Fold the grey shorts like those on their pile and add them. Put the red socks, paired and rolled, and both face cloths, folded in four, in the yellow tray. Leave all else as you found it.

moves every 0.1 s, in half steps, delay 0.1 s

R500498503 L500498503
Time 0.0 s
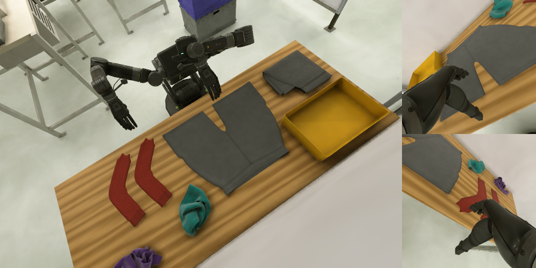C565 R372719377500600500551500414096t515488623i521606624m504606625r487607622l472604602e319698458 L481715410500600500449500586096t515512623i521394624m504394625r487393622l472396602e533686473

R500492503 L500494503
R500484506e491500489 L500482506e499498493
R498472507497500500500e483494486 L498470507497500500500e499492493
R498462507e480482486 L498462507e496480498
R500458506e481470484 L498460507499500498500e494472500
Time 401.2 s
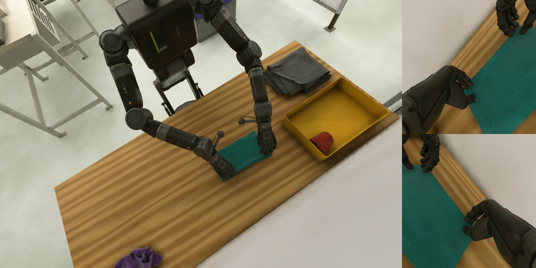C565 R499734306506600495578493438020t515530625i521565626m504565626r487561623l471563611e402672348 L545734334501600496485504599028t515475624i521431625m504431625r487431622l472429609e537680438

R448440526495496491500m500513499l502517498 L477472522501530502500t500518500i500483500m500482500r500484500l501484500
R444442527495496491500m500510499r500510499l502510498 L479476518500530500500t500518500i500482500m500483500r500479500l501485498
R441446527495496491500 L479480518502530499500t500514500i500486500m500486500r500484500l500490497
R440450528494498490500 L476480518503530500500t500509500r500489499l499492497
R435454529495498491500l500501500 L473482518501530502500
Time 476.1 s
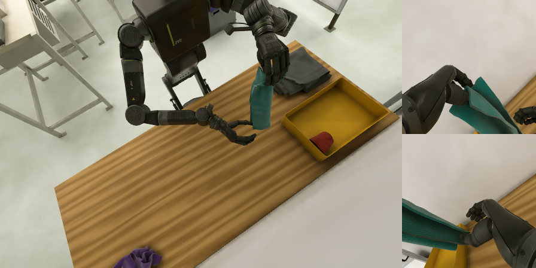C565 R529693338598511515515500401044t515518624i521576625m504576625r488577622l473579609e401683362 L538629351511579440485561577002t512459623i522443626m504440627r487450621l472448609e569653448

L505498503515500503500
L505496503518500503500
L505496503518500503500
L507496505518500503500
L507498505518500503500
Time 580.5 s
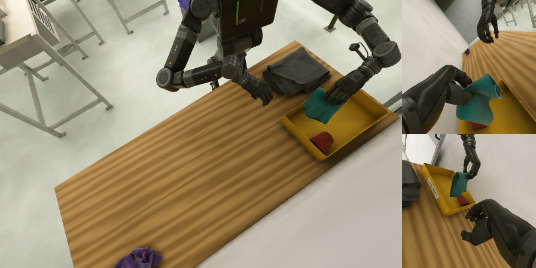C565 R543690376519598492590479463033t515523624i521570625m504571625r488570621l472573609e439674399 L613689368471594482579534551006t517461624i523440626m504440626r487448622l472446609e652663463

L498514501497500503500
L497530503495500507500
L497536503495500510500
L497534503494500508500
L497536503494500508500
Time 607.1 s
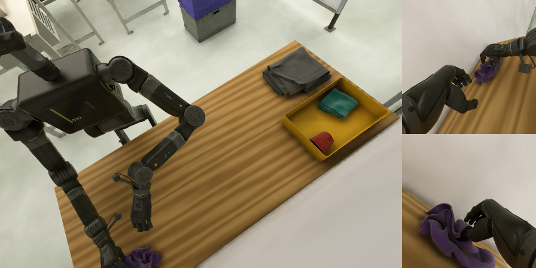C565 R390732202550565442542424451011t515533624i521558626m504559625r488559622l472560609e305706299 L415704251497597476512525596044t515483624i521424625m504424625r487423622l473422609e466678348

R495500504t500504500i500494500m500495500r500495500l500495500
R495500504t500505500i500494500m500495500r500495500l500495500
Rt500505500i500494499m500495500r500495500l500495500
Rt500505500i500493499m500495500r500495500l500495500
R500498503t500507499m500495500r500495500l500495500
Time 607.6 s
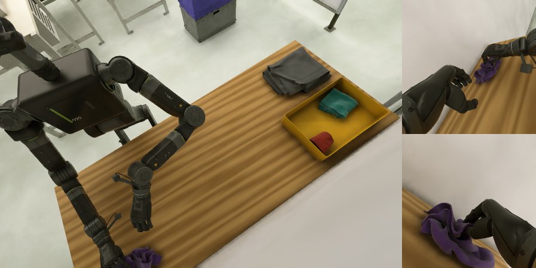C565 R390732203550565442542424451000t515537625i522552626m504551626r488551622l472552609e304706299 L415704251497597476512525596044t515483624i521424625m504424625r487423622l473422609e466678348

Rt500507499i499495498r500495500
Rt501515495i499492497m500496498
R498498501t502525491i498487495m501494496
Rt503532486i498483493m501492495
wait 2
R497478503 L505494506501500507500
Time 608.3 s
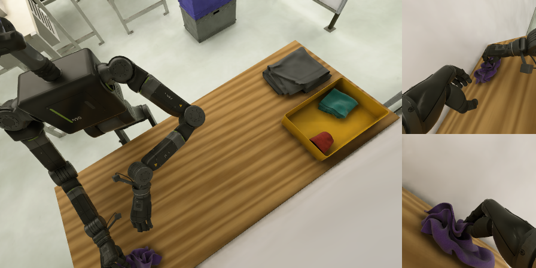C565 R390732203550565442542424451000t515538625i520550626m504550626r488547622l472549609e305706299 L415704251497597476512525596044t515483624i521424625m504424625r487423622l473422609e466678348

R495456504 L510490512500498513500
R495448504 L512488514499498514500
R497450505 L510490515500500516500
R495450504 L510490515502500514500
R494450505499498498500 L512490514502498514500
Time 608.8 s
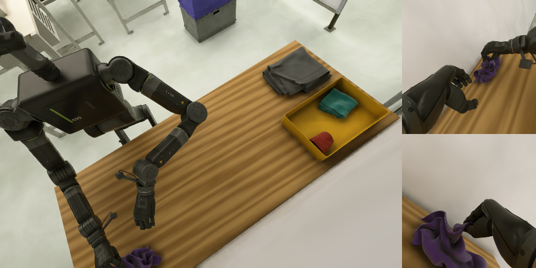C565 R389721204550565442542424451000t515538625i520550626m504550626r488546622l472549609e301706300 L418702254486596476508525596044t515483624i521424625m504424625r487423622l473422609e469677354

R495450507 L512490514500498516500
R495450507 L512490514500498516500
R495450507500498500500 L510490515500498516500
R494450508 L510490515500500513500
R494450508 L512488514500500513500
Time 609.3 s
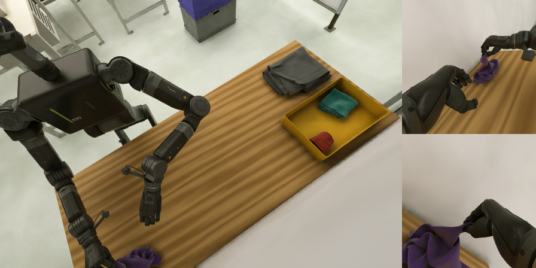C565 R388707205551564443543423452000t515538625i520550626m504550626r488546622l472549609e298705298 L421699257472593476503525597044t515483624i521424625m504424625r487423622l473422609e472676360

R494450508 L510490515500498516500
R495450510500498500500 L510490515500498516500
R495452510 L510490512500498516500
R493452511500498500500 L512490514502498514500
R493452511 L510490515502500514500
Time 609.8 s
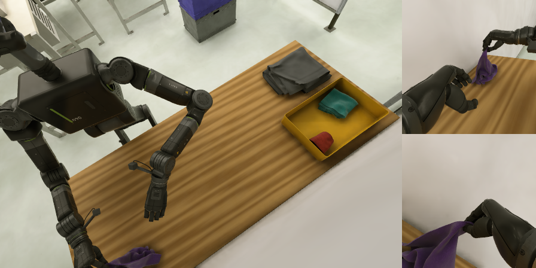C565 R387694207552564443544423453000t515538625i520550626m504550626r488546622l472549609e295704296 L424697261459588476497525597044t515483624i521424625m504424625r487423622l473422609e475675366

R493450511500498500500 L510490515499500514500
R493454511 L510490512499498514500
R495470507
L500496503
hold
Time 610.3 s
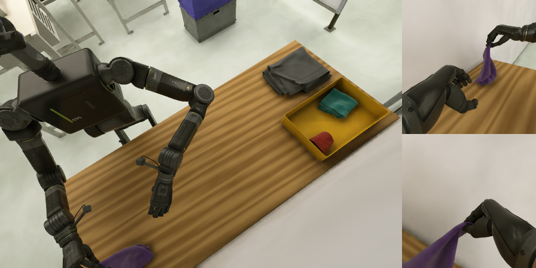C565 R386685209552564444544424453000t515538625i520550626m504550626r488546622l472549609e294702294 L426695263452584476494524597044t515483624i521424625m504424625r487423622l473422609e476674370

hold
R497498503
hold
hold
hold
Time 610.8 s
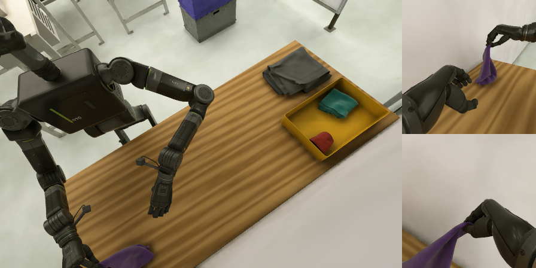C565 R386685209552564444544424453000t515538625i520550626m504550626r488546622l472549609e294702294 L426695263452584476494524597044t515483624i521424625m504424625r487423622l473422609e476674370

hold
hold
hold
hold
R500476503 L511496507501496510500e507490515
R501454504 L525496510501492520500
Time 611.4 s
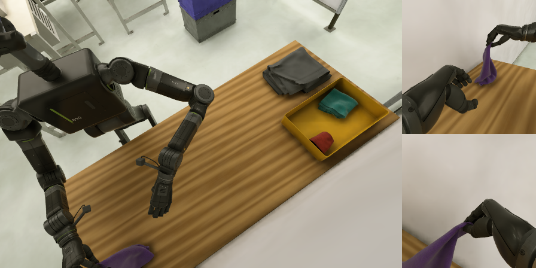C565 R386682209552564444544423453000t515538625i520550626m504550626r488546622l472549609e294702293 L427695264448582475491524597044t515483624i521424625m504424625r487423622l473422609e477673371

R501444507 L531496515501490523500
R501444507 L530496514501490523500
R501446507 L529496512501490523500
R502446509 L528494511499490524500
R503446510 L525496510501490523500
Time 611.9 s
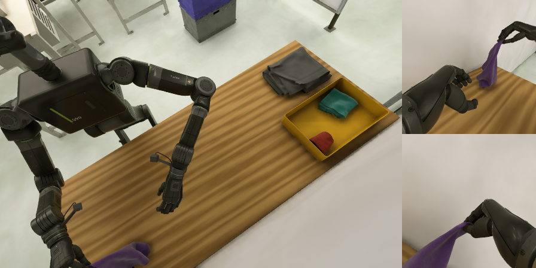C565 R387668211552564444544424453000t515538625i520550626m504550626r488546622l472549609e297698288 L435694267434569470477519595044t515483624i521424625m504424625r487423622l473422609e479671380

R505448512 L525498510501490523500
R503448513 L523498512500490521500
R505448515 L522498510500490521500
R503446516 L522498510498490523500
R504450517 L521500509497490524500
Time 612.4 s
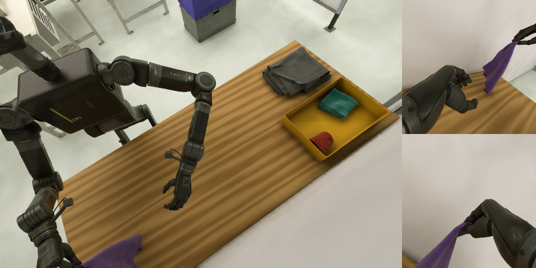C565 R389656214552564444544424453000t515538625i520550626m504550626r488546622l472549609e301694283 L441693268425555464466514593044t515483624i521424625m504424625r487423622l473422609e478672386

R504452520 L521500509495490522500
R504450523 L521500509495490522500
R504454526 L518500509497490521500
R505454530 L518500509497490521500
R506456532 L516500507495490522500
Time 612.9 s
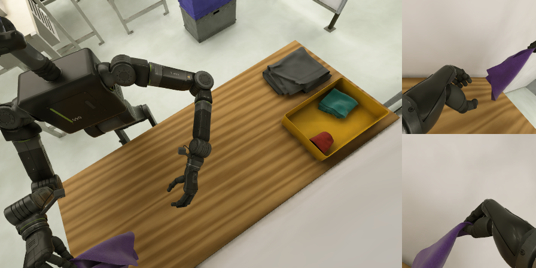C565 R391644220552564444544424453000t515538625i520550626m504550626r488546622l472549609e307690279 L447693270419537455455509589044t515483624i521424625m504424625r487423622l473422609e475677391

R504458533 L515500508495490522500
R504460536500502500500 L514500507495490522500
R506460537 L514500507495490522500
R506462537e510476481 L514502507495490522500
R503468534e495470475 L512500505496490520500
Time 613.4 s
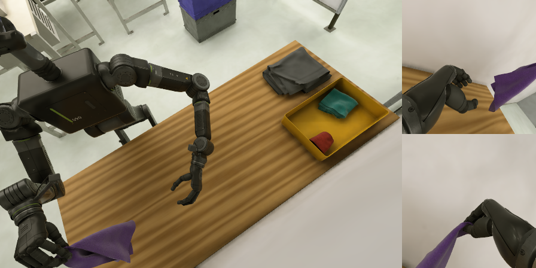C565 R393633230551564443544424453000t515538625i520550626m504550626r488546622l472549609e312685276 L452693272418518446446502584044t515483624i521424625m504424625r487423622l473422609e469685395

R498478523e496478483 L505500503498494513500
Re500492494
R498498501 L497498500
hold
hold
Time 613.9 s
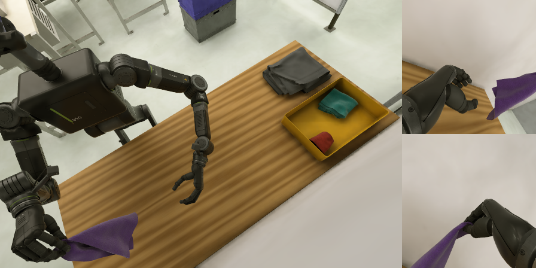C565 R394631232551565443544424453000t515538625i520550626m504550626r488546622l472549609e312682274 L453693272418512444443500582044t515483624i521424625m504424625r487423622l473422609e467687396

hold
R496496501
L494496500
hold
R496498501
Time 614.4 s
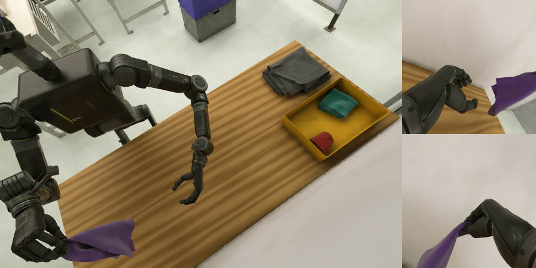C565 R394631232551564443544424453000t515538625i520550626m504550626r488546622l472549609e312682274 L453693271418512444443499582044t515483624i521424625m504424625r487423622l473422609e467687396

hold
hold
hold
B499504501
B497510502
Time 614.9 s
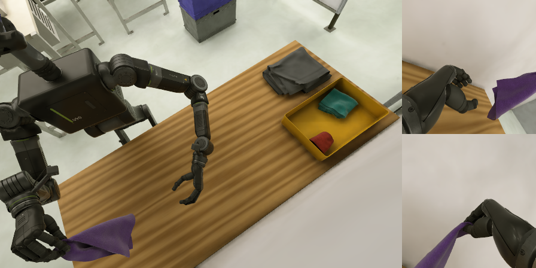C565 R394631233552564444544424453000t515538625i520550626m504550626r488546622l472549609e312682274 L453693272418513444443500582044t515483624i521424625m504424625r487423622l473422609e468687396

B495516503
B494522504
B492528506
B491534507
B489539508
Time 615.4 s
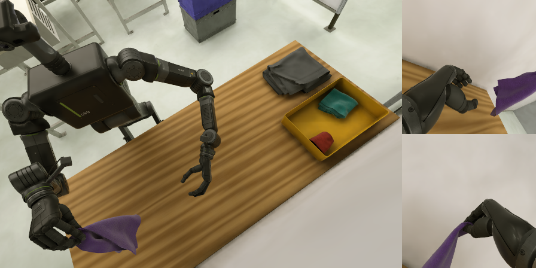C565 R409631243553564445545424454000t515538625i520550626m504550626r488546622l472549609e325682282 L467693284420513442441500581044t515483624i521424625m504424625r487423622l473422609e478687407

B488544509
B487547510
B485552511
B484555512
B483558512
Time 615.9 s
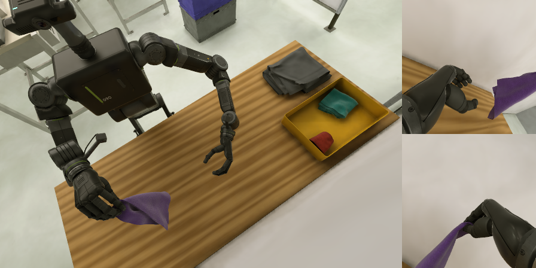C565 R437631264555564447547424456000t515538625i520550626m504550626r488546622l472549609e350682298 L493693307422513439438500579044t515483624i521424625m504424625r487423622l473422609e498687429

B483560513
B482561513
B482561513
B482563513
B483561513
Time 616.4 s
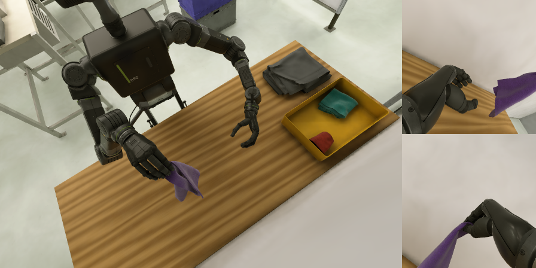C565 R466631289557564449549424458000t515538625i520550626m504550626r488546622l472549609e380682320 L521693334425512435435500576044t515483624i521424625m504424625r487423622l473422609e522687459

B483561512
B483559512
B484556512
B485553511
B486550510
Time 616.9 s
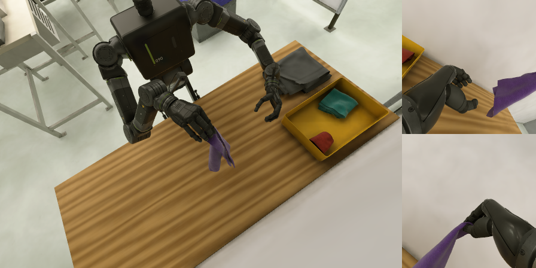C565 R495631315560564452551424460000t515538625i520550626m504550626r488546622l472549609e408682343 L548693363428512432431500573044t515483624i521424625m504424625r487423622l473422609e543687487

B487545510
B488541509
B490536507
B492531506
B493524505
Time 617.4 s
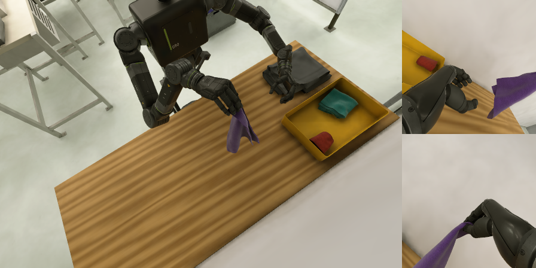C565 R516631335561564454552424462000t515538625i520550626m504550626r488546622l472549609e426682358 L567693384430512429429500570044t515483624i521424625m504424625r487423622l473422609e557687507

B494519504
B496513503
B499506501
hold
hold
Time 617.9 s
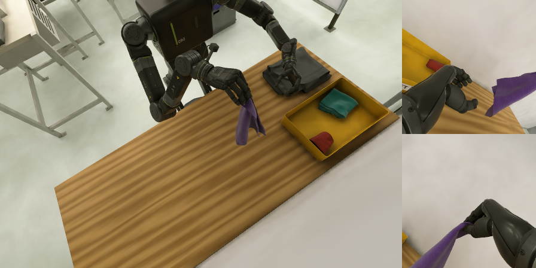C565 R519631339561564454552424462000t515538625i520550626m504550626r488546622l472549609e431682363 L570693388431512429428500570044t515483624i521424625m504424625r487423622l473422609e560687513

hold
hold
hold
hold
hold
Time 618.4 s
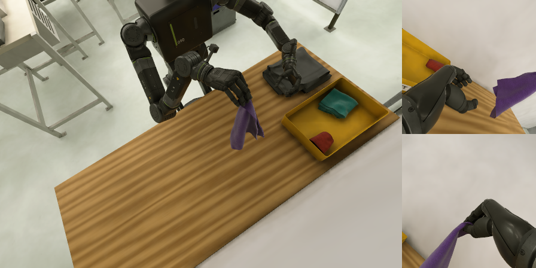C565 R520631338561565454552424462000t515538625i520550626m504550626r488546622l472549609e431682363 L570693388431512429428500570044t515483624i521424625m504424625r487423622l473422609e560687513

hold
hold
hold
hold
hold
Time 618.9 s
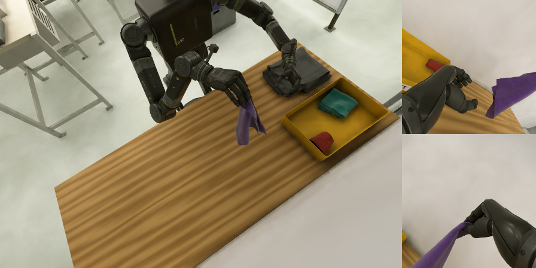C565 R519631338561564454552424462000t515538625i520550626m504550626r488546622l472549609e431682363 L570693388431512429428500570044t515483624i521424625m504424625r487423622l473422609e560687513

hold
hold
hold
hold
hold
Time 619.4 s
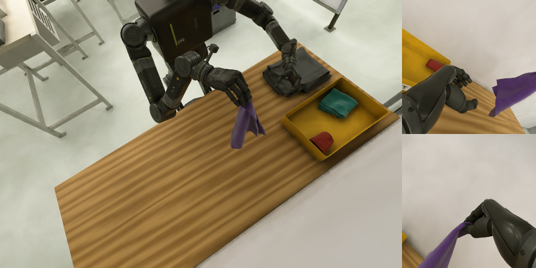C565 R519631338561564455552424462000t515538625i520550626m504550626r488546622l472549609e431682363 L570693388431512429428500570044t515483624i521424625m504424625r487423622l473422609e560687513

hold
hold
hold
hold
hold
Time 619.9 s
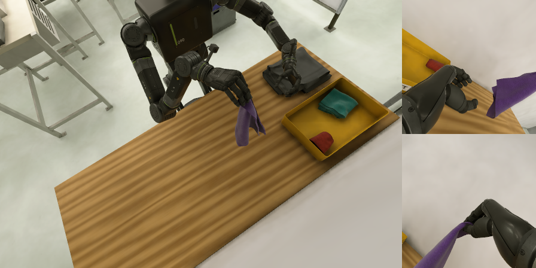C565 R519631338561564455552424462000t515538625i520550626m504550626r488546622l472549609e431682363 L570693388431512429428500570044t515483624i521424625m504424625r487423622l473422609e560687513

hold
hold
hold
hold
hold
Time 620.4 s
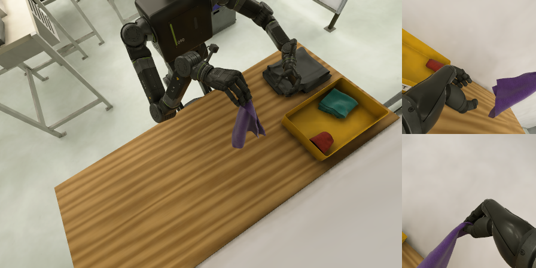C565 R519631338561564454552424462000t515538625i520550626m504550626r488546622l472549609e431682363 L570693388431512429428500570044t515483624i521424625m504424625r487423622l473422609e560687513

hold
hold
hold
hold
hold
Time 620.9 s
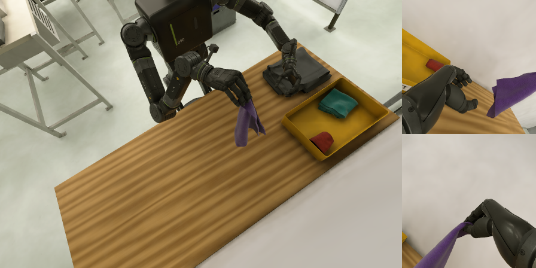C565 R519631338561564454552424462000t515538625i520550626m504550626r488546622l472549609e431682363 L570693388431512429428500570044t515483624i521424625m504424625r487423622l473422609e560687513

hold
hold
hold
hold
hold
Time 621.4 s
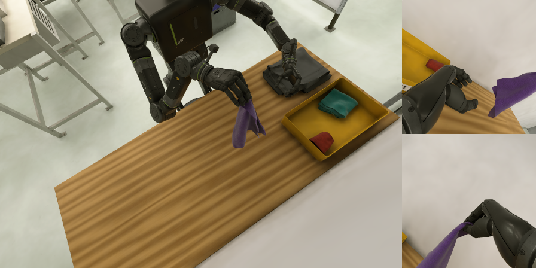C565 R519631338561564454552424462000t515538625i520550626m504550626r488546622l472549609e431682363 L570693388431512429428500570044t515483624i521424625m504424625r487423622l473422609e560687513

hold
hold
hold
hold
hold
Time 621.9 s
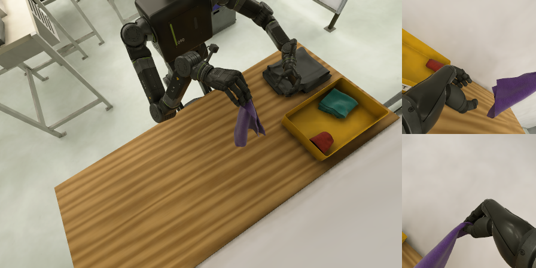C565 R519631338561564454552424462000t515538625i520550626m504550626r488546622l472549609e431682363 L570693388431512429428500570044t515483624i521424625m504424625r487423622l473422609e560687513

hold
hold
hold
hold
hold
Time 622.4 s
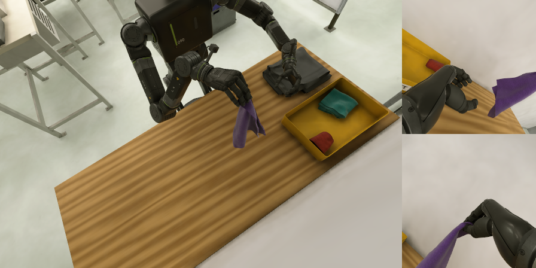C565 R519631338561564454552424462000t515538625i520550626m504550626r488546622l472549609e431682363 L570693388431512429428500570044t515483624i521424625m504424625r487423622l473422609e560687513

hold
hold
hold
hold
hold
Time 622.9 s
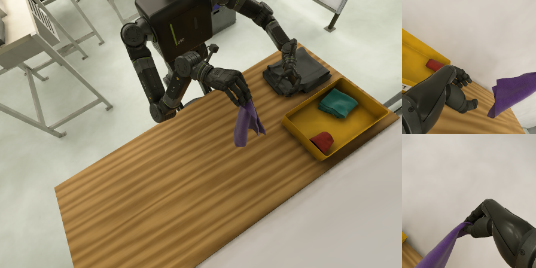C565 R519631338561564454552424462000t515538625i520550626m504550626r488546622l472549609e431682363 L570693388431512429428500570044t515483624i521424625m504424625r487423622l473422609e560687513

hold
hold
hold
hold
hold
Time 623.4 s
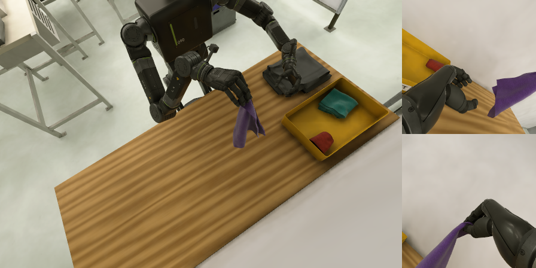C565 R519631338561564454552424462000t515538625i520550626m504550626r488546622l472549609e431682363 L570693388431512429428500570044t515483624i521424625m504424625r487423622l473422609e560687513

hold
hold
hold
hold
hold
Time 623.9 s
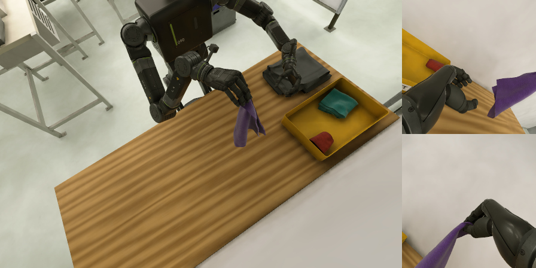C565 R519631338561564454552424462000t515538625i520550626m504550626r488546622l472549609e431682363 L570693388431512429428500570044t515483624i521424625m504424625r487423622l473422609e560687513

hold
hold
hold
hold
hold
R494498502500490500500 L496496501500502500500
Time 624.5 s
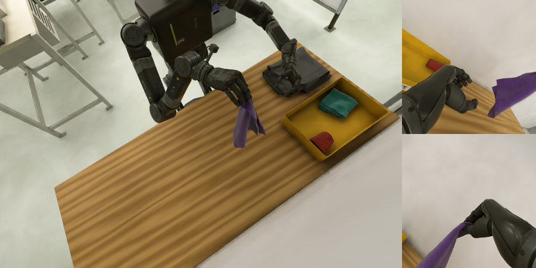C565 R519631338561564454552424462000t515538625i520550626m504550626r488546622l472549609e431682363 L570693388431512429428500570044t515483624i521424625m504424625r487423622l473422609e560687513

R491498502500482500500 L494494502
R487498500500478500500 L493492501500504500500
R488498502500476500500 L490492501502504499500
R490498501500476500500 L493492501500504497500
R491498502500478500500 L494492502
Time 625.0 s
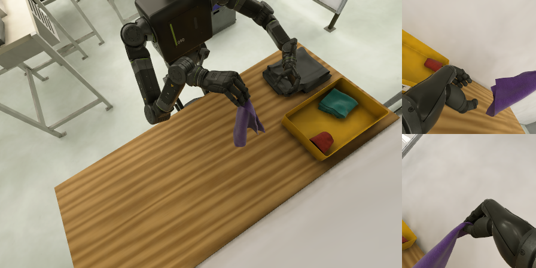C565 R518631339569565467559424473000t515538625i520550626m504550625r488546622l472549609e423681360 L569692388428513431431500572044t515483624i521424625m504424625r487423622l473422609e561686513

R491498502500478500500 L493492501500502500500
R491498502500478500500 L491492502500504500500
R490498501500478500500 L491492502500504500500
R490498501501478502500 L493492501500504500500
R490496501501476502500 L493492501502504499500
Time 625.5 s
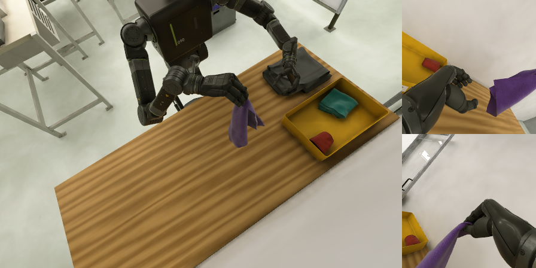C565 R517631340573566482564424486000t515538625i520550626m504550625r488546622l472549609e417678357 L567690389426513434433500574044t515483624i521424625m504424625r487423622l473422609e561686513

R491496502500476500500 L493492501502504499500
R491498502500478500500 L491492502500504500500
R491498502500478500500 L491492502500504500500
R491498502500478500500 L491492502
R491498502500478500500 L493494501499504498500
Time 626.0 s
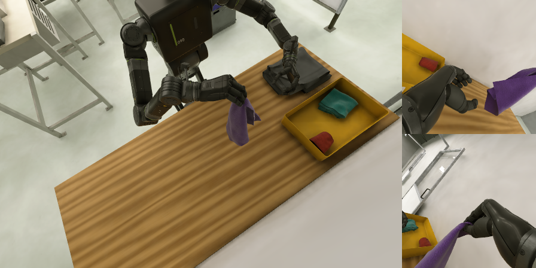C565 R515631341575566500566425501000t515538625i520550626m504549625r488546622l472549609e414675355 L565689389424514436436500577044t515483624i521424625m504424625r487423622l473422609e562684513

R491498502502476499500 L493494501
R491498502502476499500 L494492502500504500500
R491498502500478500500 L493492504
R491498502500478503500 L491492502502504499500
R493496504501478502500 L491492502
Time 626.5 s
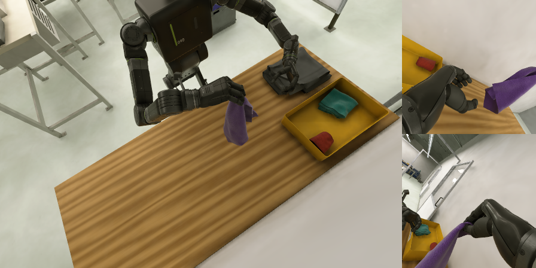C565 R513631342574566515565425514000t515538625i520550626m504549625r488546622l472549609e416673354 L564688390422514439438500579044t515483624i521424625m504424625r487423622l473422609e563684513

R494496502500478500500 L494492502500504500500
R494498502500478500500 L493494501500504500500
R491498502500478500500 L493492501
R491498502500478500500 L491492502500504497500
R493498504498476501500 L491494502
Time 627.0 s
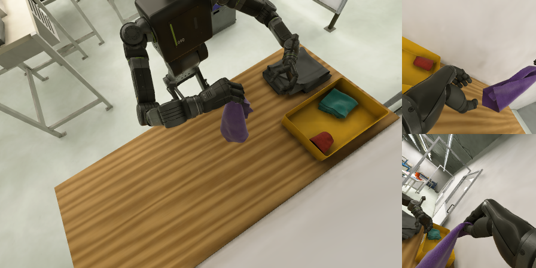C565 R512631343568566531560425528000t515538625i520550626m504549625r488546622l472549609e421670353 L563686390420515442441500581044t515483624i521424625m504424625r487423622l473422609e564683512

R493498504498476501500 L491494502500504500500
R494498502501478502500 L493492504500504500500
R494498502501478502500 L493492504500504500500
R493498504500478500500 L491492502
R493498504500478500500 L493492501500504500500
